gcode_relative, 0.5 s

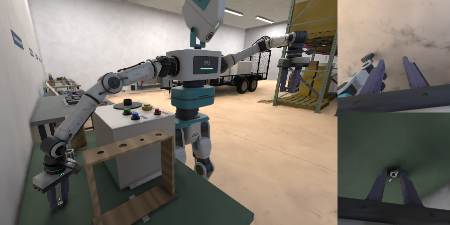R 143 -793 16, -17 -12 -98, 58 -81 0, 34. L 462 290 389, 0 0 -100, 95 -33 0, 47. Base. Camera 796 -707 522, -79 54 -28, 56 83 -2

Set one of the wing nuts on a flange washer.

T1 G91 G1 X-0.1 Y0.1 Z-0.5 A0.0 B0.0 C0.0 S0.0
